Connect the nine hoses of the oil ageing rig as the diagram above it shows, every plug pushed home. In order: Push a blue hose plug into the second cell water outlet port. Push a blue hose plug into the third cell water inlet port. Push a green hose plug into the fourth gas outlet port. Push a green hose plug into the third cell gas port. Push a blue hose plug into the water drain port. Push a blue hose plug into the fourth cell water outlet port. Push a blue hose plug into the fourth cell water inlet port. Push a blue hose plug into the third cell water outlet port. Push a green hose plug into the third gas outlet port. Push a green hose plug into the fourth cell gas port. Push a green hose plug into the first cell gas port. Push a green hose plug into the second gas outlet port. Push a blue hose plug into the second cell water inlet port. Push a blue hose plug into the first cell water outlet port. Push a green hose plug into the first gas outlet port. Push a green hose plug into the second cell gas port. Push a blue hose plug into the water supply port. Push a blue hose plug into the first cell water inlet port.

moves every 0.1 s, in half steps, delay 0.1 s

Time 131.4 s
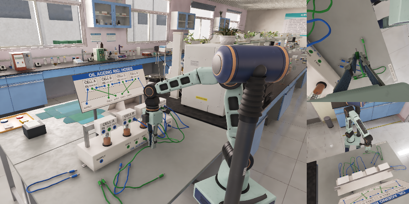C520 R504632469499599489558492419012e578539439

R497390503472500524500
R497390503474498527500
R497390503477490528500
R496388505482484532500
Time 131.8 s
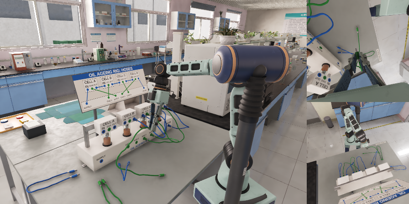C520 R503608470480593470561488422012e588537440

R496390505491478537500
R496390505497474539500
R494388506503474539500
R491388507508474539500
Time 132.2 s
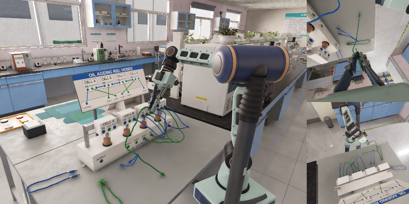C520 R502583471462583460575503434012e592537440

R493390508512474538500
R490390511515476537500
R486392514518476532500
R481394517524476529500
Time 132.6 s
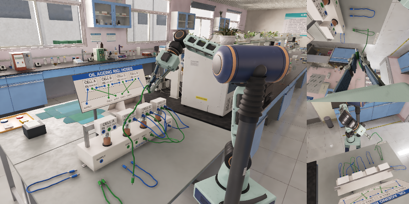C520 R501558473447575460582531451012e593537440

R474406520525478526500
R469422527522482521500
R461456533520484515500e433514529
R458488534517486512500
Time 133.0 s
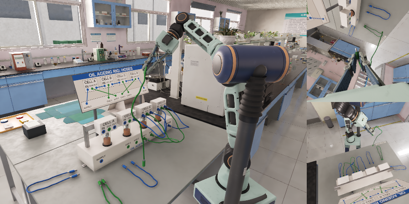C520 R496539478441572465581552472012e583538445

R469502521510492508500
hold
hold
hold
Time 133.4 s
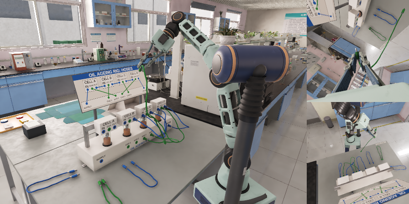C520 R491538482439572466579558480012e575540449

hold
hold
hold
hold
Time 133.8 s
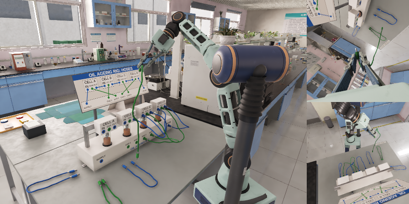C520 R491539482439572466579557480012e575540448

hold
hold
hold
hold
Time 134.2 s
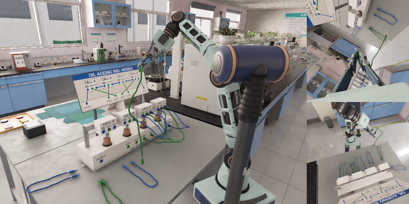C520 R491539482439572466579557480012e575540448

hold
hold
hold
hold
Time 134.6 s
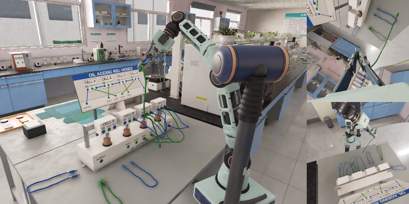C520 R491539482439572466579557480012e575540448

hold
hold
hold
hold
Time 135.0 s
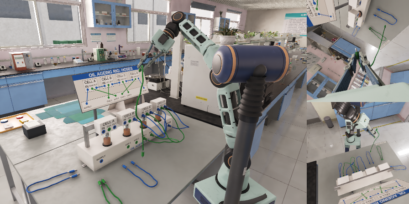C520 R491539482439572466579557480012e575540448

hold
hold
hold
hold
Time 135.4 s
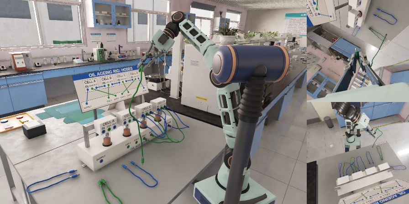C520 R491539482439572466579557480012e575540448

hold
hold
hold
hold
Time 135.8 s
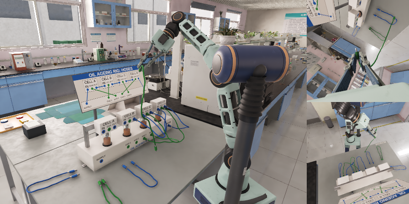C520 R491539482439572466579557480012e575540448

hold
hold
hold
hold
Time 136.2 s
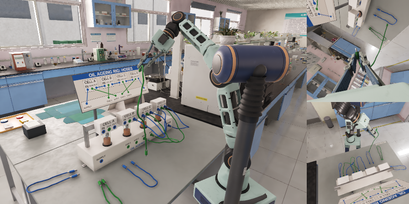C520 R491539482439572466579557480012e575540448

hold
hold
hold
hold
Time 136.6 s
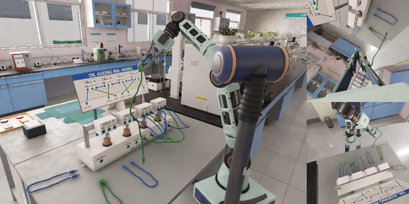C520 R491539482439572466579557480012e575540448

hold
hold
hold
hold
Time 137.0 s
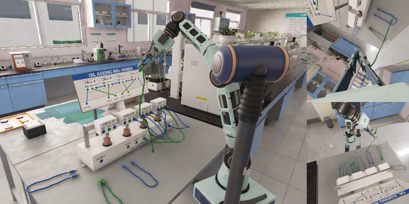C520 R491539482439572466579557480012e575540448

hold
hold
hold
hold
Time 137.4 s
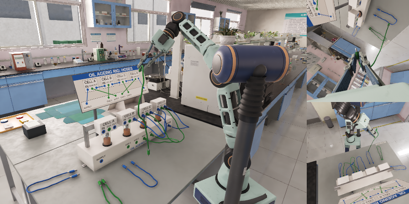C520 R491539482439572466579557480012e575540448

hold
hold
hold
hold
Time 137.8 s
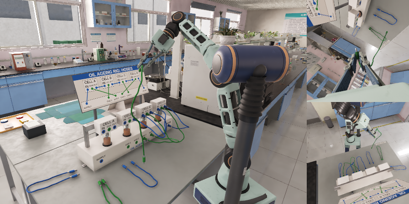C520 R491539482439572466579557480012e575540448

hold
hold
hold
hold
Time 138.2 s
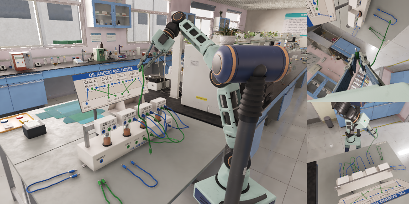C520 R491539482439572466579557480012e575540448

hold
hold
hold
hold
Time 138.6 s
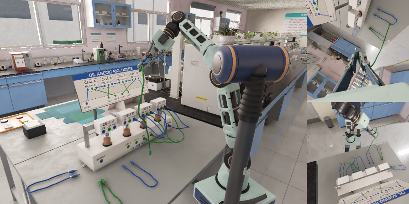C520 R491539482439572466579557480012e575540448

hold
hold
hold
hold
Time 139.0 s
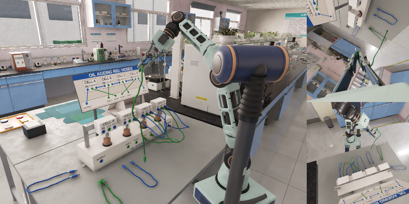C520 R491539482439572466579557480012e575540448

hold
hold
hold
R515516505499500502500
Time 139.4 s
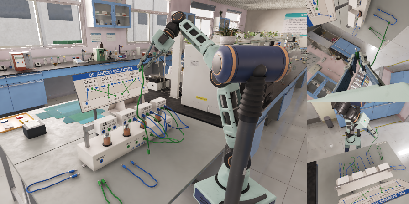C520 R491539482439572466579557480012e575540448

R531536513501500504500
R548556521501500509500
R555574530503498510500
R553588537511490506500
